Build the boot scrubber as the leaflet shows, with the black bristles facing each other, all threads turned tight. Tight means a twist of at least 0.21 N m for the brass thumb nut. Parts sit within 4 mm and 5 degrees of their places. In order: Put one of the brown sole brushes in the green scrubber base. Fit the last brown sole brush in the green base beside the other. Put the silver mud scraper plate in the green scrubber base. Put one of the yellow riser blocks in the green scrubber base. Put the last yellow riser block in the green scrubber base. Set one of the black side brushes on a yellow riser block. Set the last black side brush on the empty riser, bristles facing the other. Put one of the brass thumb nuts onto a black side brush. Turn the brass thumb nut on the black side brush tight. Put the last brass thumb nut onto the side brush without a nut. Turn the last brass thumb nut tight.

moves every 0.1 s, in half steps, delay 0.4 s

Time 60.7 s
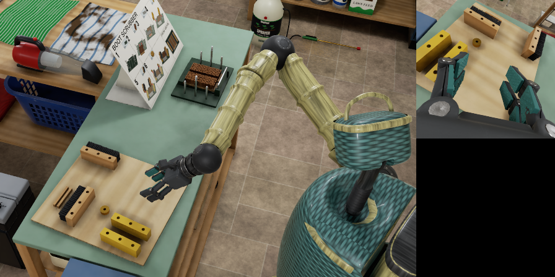C549 R468827476428569512516500599068e563770575

R466510411504524510500
R473506427503518508500
R484504451503512506500
R491502475
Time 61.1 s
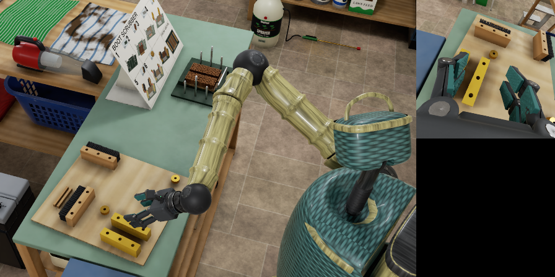C549 R461829457427564525533500594068e545767556

R496500490
R499498499500500500500
hold
hold
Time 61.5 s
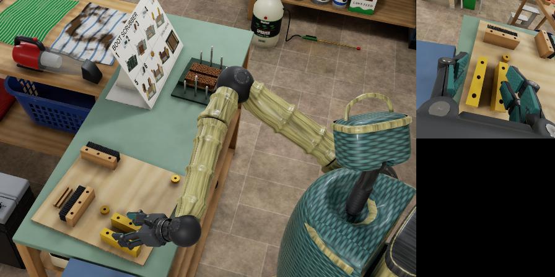C549 R456831443428559536545500589068e532767535

hold
hold
R500502503
hold
hold
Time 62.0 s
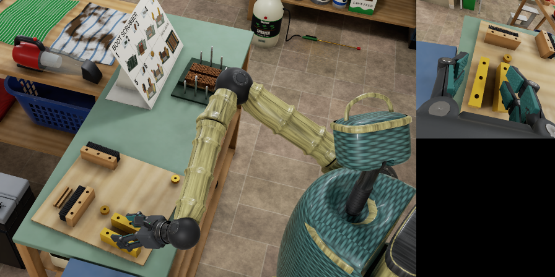C549 R455830443428559536545500589068e531767533

hold
R490514504500500500473
R480532509
R478550509
R483560506
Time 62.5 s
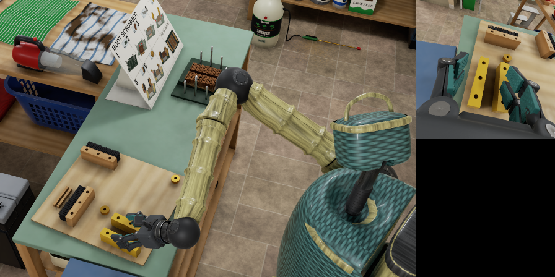C549 R455831443428559536545500589068e531767533

R492556503
R499546501
R501534499
R501524499
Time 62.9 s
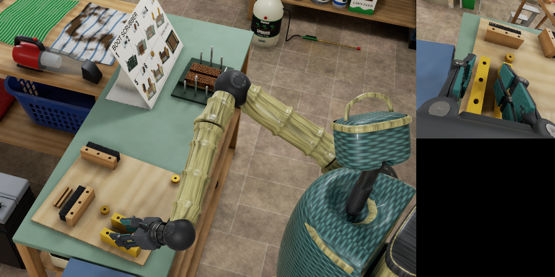C549 R452837444428559536545500589040e530771533

R500512500
hold
hold
R501500499500500500460
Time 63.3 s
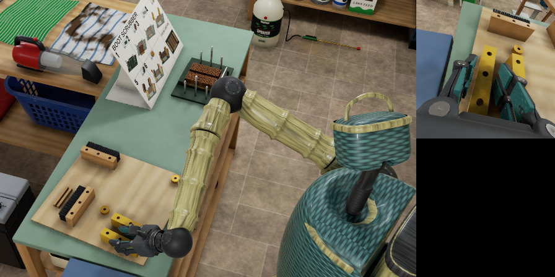C549 R451847445428559536545500589041e527776533

hold
hold
hold
hold
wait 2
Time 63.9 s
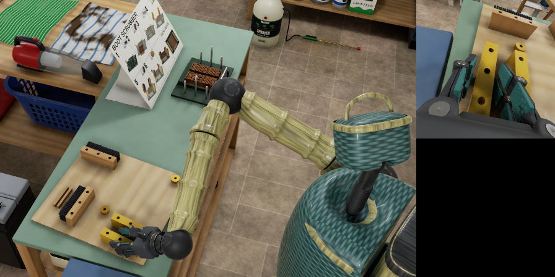C549 R451849445428559536545500589041e527777532

hold
R500492500
R500482500
R500468500
R500454500
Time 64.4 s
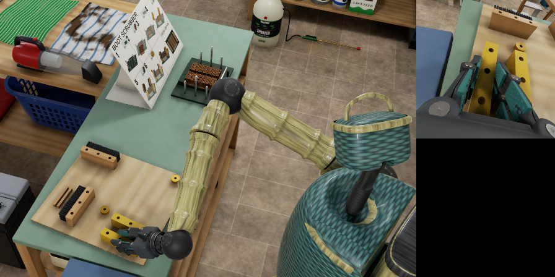C549 R451849445428559536545500589026e527777532

R500446500
R500442500
R500450500
R500462500
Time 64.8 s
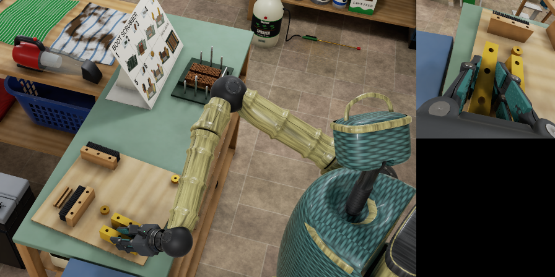C549 R451843445428559536545500589026e528774533

R500480500
R500492500
hold
hold
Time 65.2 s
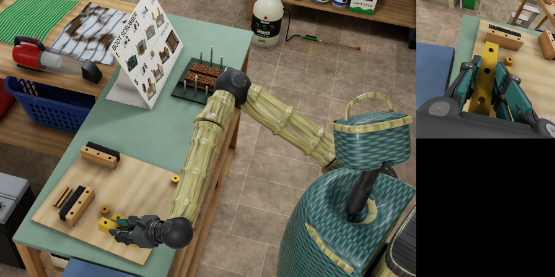C549 R451832445428559536545500589026e531769534

hold
R507498518
R513496541
R522490569499498501500
R530488590500498500500
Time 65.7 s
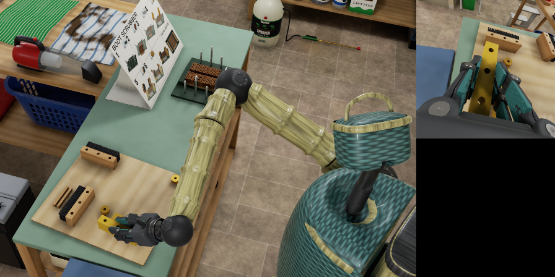C549 R451831445428559536545500589026e531768534

R533488599
R534488600500498500500
R533488601
R534488603
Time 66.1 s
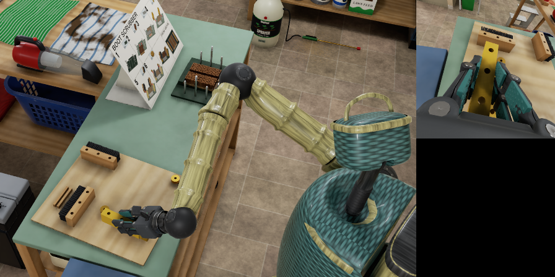C549 R454830456427559535544500590026e539767547

R533488601501498499500
R534488600
R533488601
R534488603500500500500
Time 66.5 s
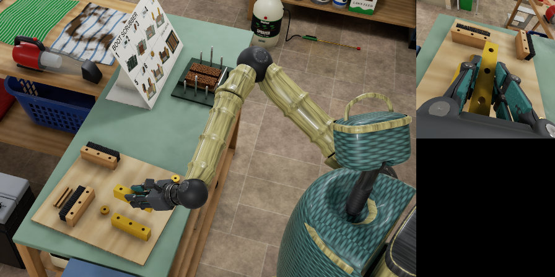C549 R461828478427559534543501590026e555766566

R533488601500498500500
R533486601
R534488600500498500500
R534488600e606522555
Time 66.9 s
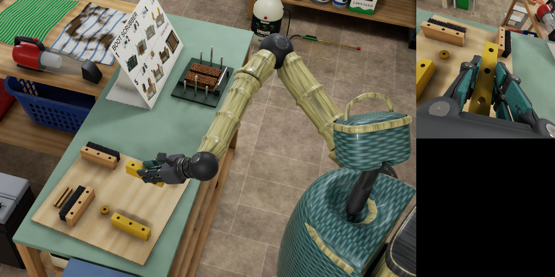C549 R469825500427559533541500591026e575767583

R533488601
R533488601500498500500
R534488600
R534488600
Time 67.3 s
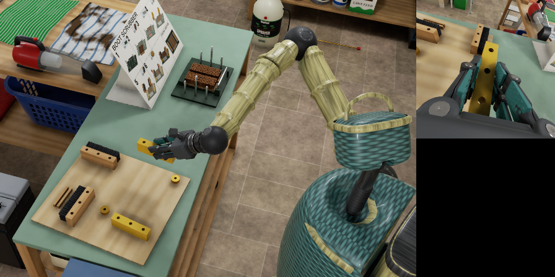C549 R476823522426559532540500592026e597770596

R533488601500500500500
R533488601500498500500e598528520
R534488600e594530516
R533490601500498500500e592528511
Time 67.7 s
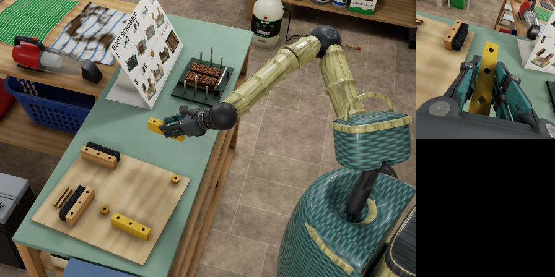C549 R482821541425559531539500592026e615773602

R531490600
R534490600501498501500
R536492601
R534496603
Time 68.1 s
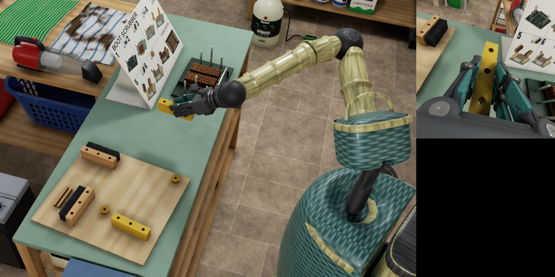C549 R489819564425559530538500593026e636779606

R533496601501498499500
R533496601e558530498
R534496600e551528496
R533500601500500500500
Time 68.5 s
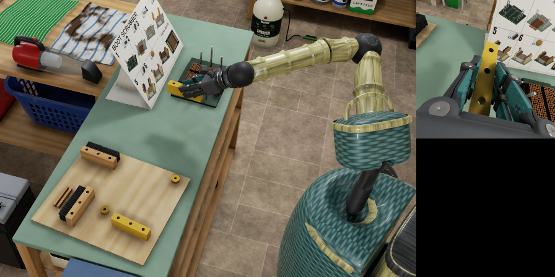C549 R497817586424558529536500593026e654784607

R531498600500498500500
R534498600500498500500
R536496601
R533498601501498501500
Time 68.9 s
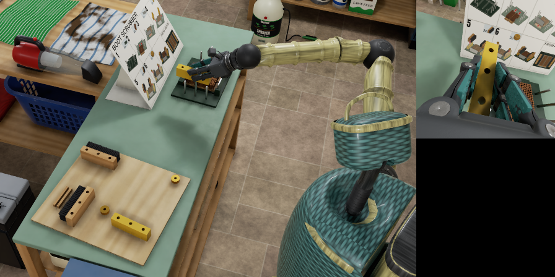C549 R504817608424559528535500594026e666789606

R531498600
R533498599e511518500
R528498586500500500500
R522500569
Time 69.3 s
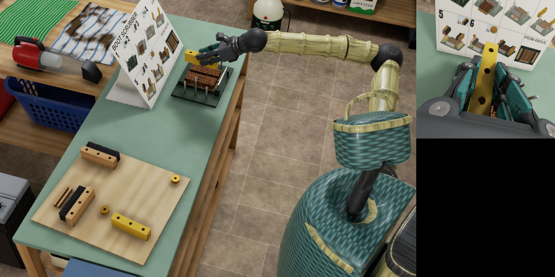C549 R511817630424559527534500594026e674792605

R516508544
R507512521
R503510508
hold
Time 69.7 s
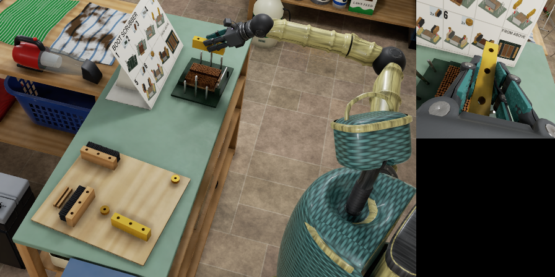C549 R518817651423559526532500595026e677796605

R500498497500498500500
hold
hold
hold
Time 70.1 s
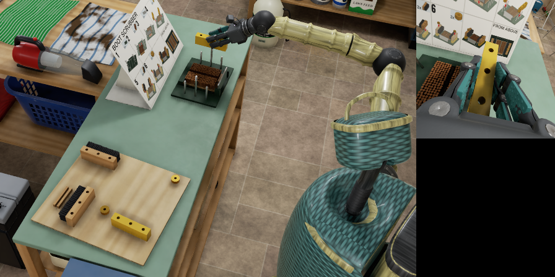C549 R520819658423559526532500595026e678797605

hold
R499498496
R500498494
hold
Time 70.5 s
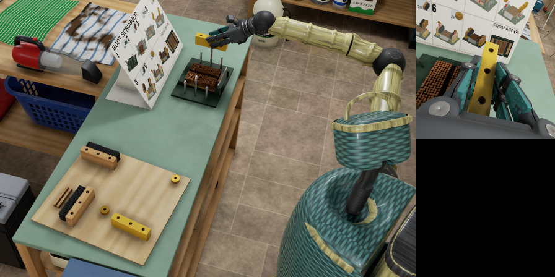C549 R520819658423559525531500595026e678797605

hold
hold
R503500511
R506502523
R505508518
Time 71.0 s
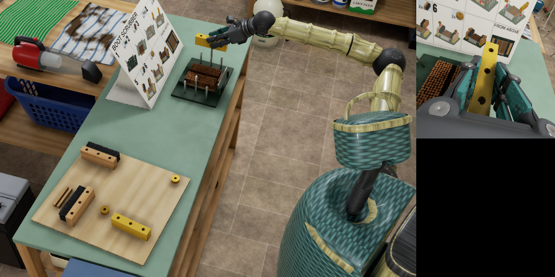C549 R520819657423559525531500595026e678797605

R503512508
R501510501
R500508497
R500508497
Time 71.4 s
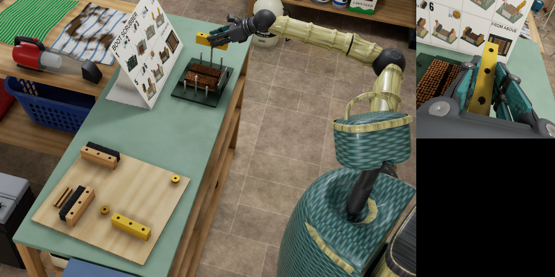C549 R521820661423559525531501595026e677797605

R499508499
hold
hold
hold
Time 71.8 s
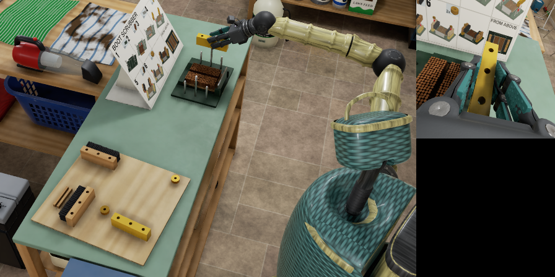C549 R521823661423559525531500595026e678798605

hold
R500514497499500499504
R500532497
R499538499
R501534499
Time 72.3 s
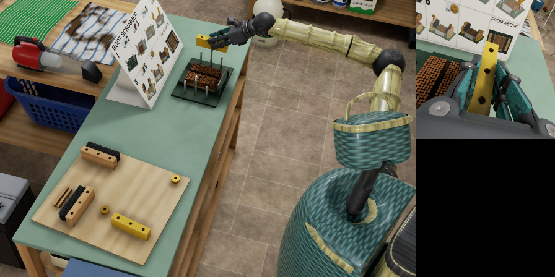C549 R521823661423559525531500595026e678798605

R501544499
R500558500
R499550499
R500546494
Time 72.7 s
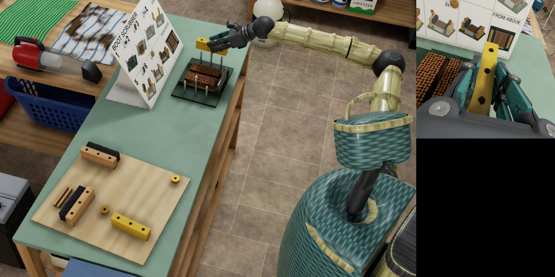C549 R521827661422557526532500595026e678799605

R497552494
R497550497501500499500
R500536497
R500520497
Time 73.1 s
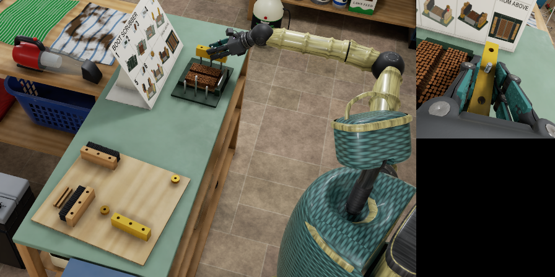C549 R522838661423559525531501595026e678801605

R499508499
hold
hold
R500498497500500500511
